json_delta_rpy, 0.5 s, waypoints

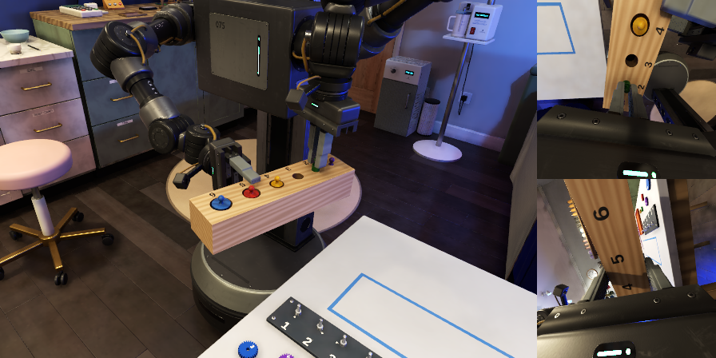R 454 359 111, 26 96 -4, -7 -3 -100, 61. L 347 418 164, -1 -6 -100, -24 -97 6, 9. Camera 876 751 482, -66 -56 -51, -66 75 3

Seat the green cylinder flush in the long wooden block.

{"right": {"position": {"x": -0.2, "y": -0.2, "z": 2.4}, "rotation": {"roll": 0.9, "pitch": 0.4, "yaw": -0.1}, "grip": 0.45}, "left": {"position": {"x": -1.2, "y": -0.8, "z": -10.1}, "rotation": {"roll": 0.0, "pitch": -0.1, "yaw": 0.0}}}
